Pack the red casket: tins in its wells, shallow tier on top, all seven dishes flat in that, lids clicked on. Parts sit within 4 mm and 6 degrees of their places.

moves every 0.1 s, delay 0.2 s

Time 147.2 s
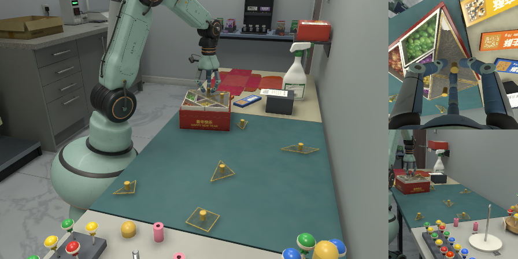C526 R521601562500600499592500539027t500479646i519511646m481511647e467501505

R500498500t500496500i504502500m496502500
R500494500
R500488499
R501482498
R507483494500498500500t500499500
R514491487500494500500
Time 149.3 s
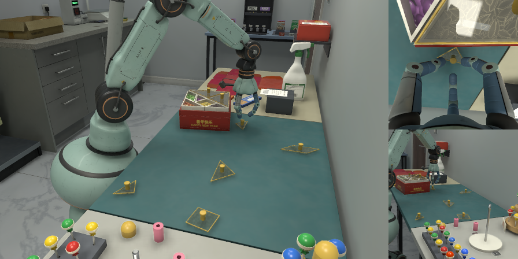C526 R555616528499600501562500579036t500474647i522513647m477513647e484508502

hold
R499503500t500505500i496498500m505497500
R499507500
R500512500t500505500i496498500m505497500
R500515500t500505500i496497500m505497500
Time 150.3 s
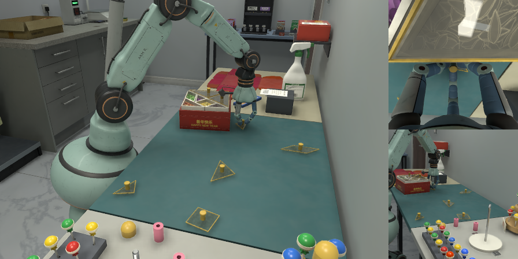C526 R555624528500600502561499579016t500484647i515508647m487507647e487511503

R500501500t500501499i498499499m503498498
Rt500506496i493495495m508495495
Rt500510494i487492491m514492491
R500501500t500513493i484491490m517490489
Rt500511495i487493493m514492492
Rt500508496i489494494m511494493
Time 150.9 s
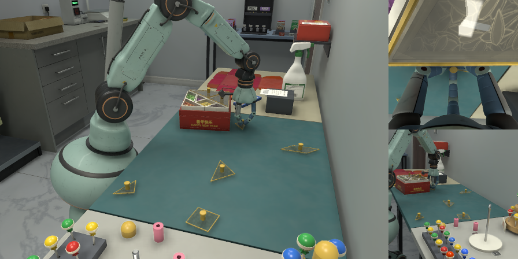C526 R555624528500600502561499579009t500488646i512507646m490505646e488511503

R500497500
R500491500
R500479500m511494494
R500467500
R499459500500501500500
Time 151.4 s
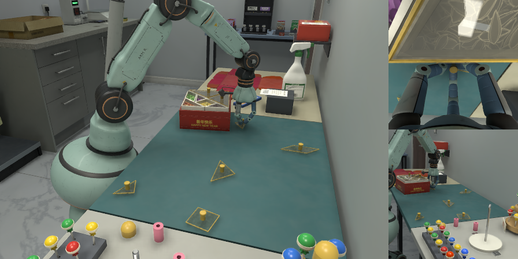C526 R555623528500600502561499579008t500488646i512507646m491505646e487510503

R499456500499503500500
R495458499499508500500t500510495i488493493m513493492
R489463498500516500500t500511495i486492492m515492491
R481474497500527500500t500510495i488493493m513493492
R475486497500536501500t500508496i489494494m511493493
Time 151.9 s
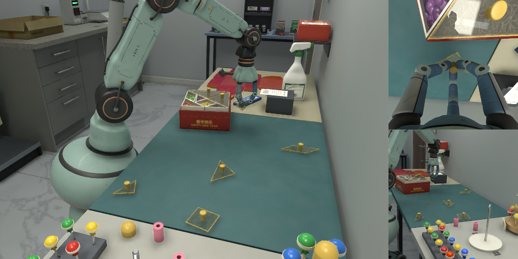C526 R554602528500600501566499575008t500488646i512507646m491505646e478505500

R471495496500541501500t500509496i488493494m512493493
R470499496500543500500t500510495i487492492m514492492
R470500496500543500500t500511494i485491491m515491491
R471501496500541501500t500512494m516491490
R475502496500536501500i484491491
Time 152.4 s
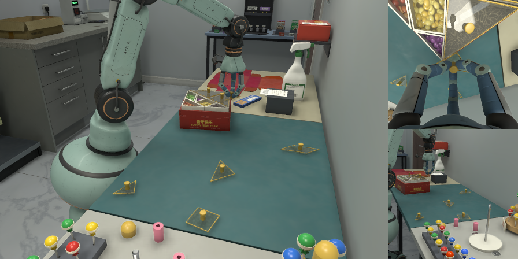C526 R540594526501600501598499519008t500488646i512507646m491505646e464499496

R481504497500528500500
R489507498500518500500
R495508500500508500500t500510495i487493492m513492492
R498506500500503501500t500508496i489494494m511494494
hold
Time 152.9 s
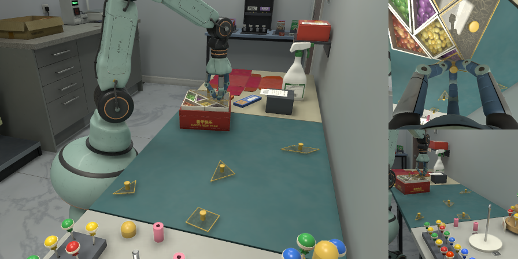C526 R528596525501600500592499461008t500488646i511507646m491505646e456496492

hold
hold
R501501500
R501503500499499499500
R500504500
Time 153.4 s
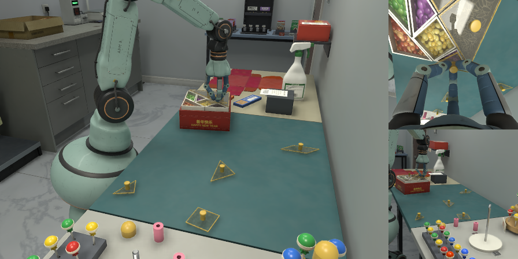C526 R528597525500600500591500459008t500488646i511507646m490505647e456496492

R500505500499499500500
R500507500
R500508500
R500509500
R500509500
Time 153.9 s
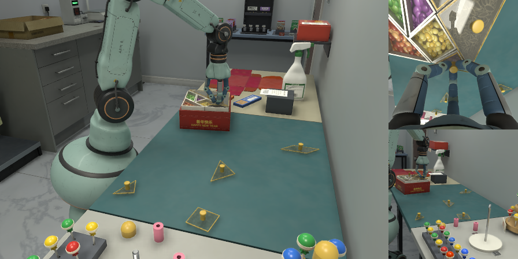C526 R528600525500600499592499460008t500488646i511507646m491505647e457497493

R500510500t500509496i489493493m512493493
R500512500t500510495i487492492m514493492
R500512500t500511495i486491492m516491491
Rt500511494i485491491m516491490
hold
hold
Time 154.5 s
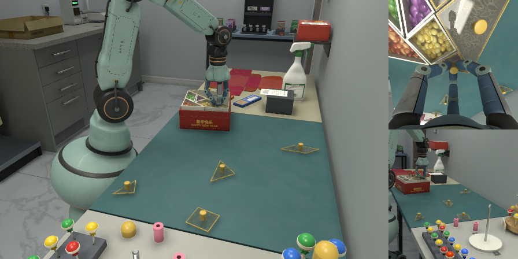C526 R528602525501600499592499460007t500489645i511507645m491505645e458497493

R500504500t500509496i488493494m512493493
R500498500t500503499i496498498m504497498
R500496500t500499500i501500500m499501500
R500496500t500497500i502502500m498502500
Rt500496500i504502500m496502500
Rt500493500i506503500m492504500
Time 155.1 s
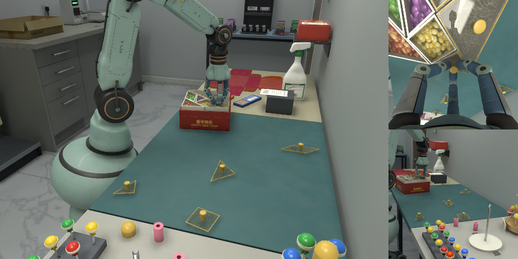C526 R528601525500600499592499460011t500487646i513508646m489506646e458497493

Rt500494501i505503501
Ri502501501
R500499500t500494501i504502501m494504501
R500496500i504502500
R500491499
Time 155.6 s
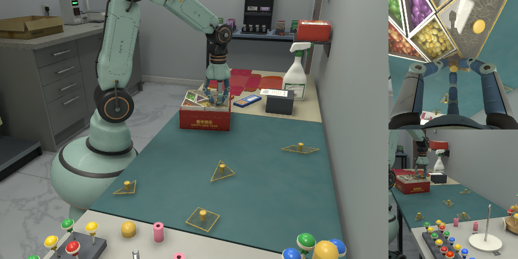C526 R528601525501600499592499460026t500479646i519511646m482510646e458497493

R500483499i502501500
R500478497
R498483487
R497491475
R495497458500499500500
